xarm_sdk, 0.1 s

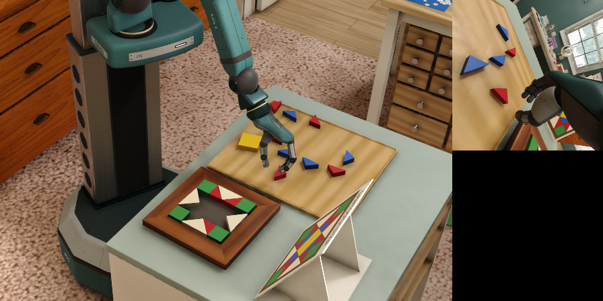R 626 132 71, 24 -26 -94, 79 61 3, 29, tips 15 25 124, 24 69 125, 6 69 125. Base. Camera 1789 -756 1352, -64 41 -65, 51 86 4
arm.set_servo_cartesian([626.1, 131.8, 71.4, 178.0, 20.5, 126.9])
arm.set_gripper_position(255)
arm.move_thumb(15.3, 25.0, 124.0)
arm.move_index(23.7, 68.8, 125.1)
arm.move_middle(6.2, 68.8, 124.7)
base.move(0.0, 0.0, 0.0)

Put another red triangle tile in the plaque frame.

arm.set_servo_cartesian([614.4, 161.2, 58.2, 178.8, 20.1, 130.2])
arm.set_gripper_position(237)
arm.move_thumb(15.3, 25.8, 124.0)
arm.move_index(23.7, 68.9, 125.1)
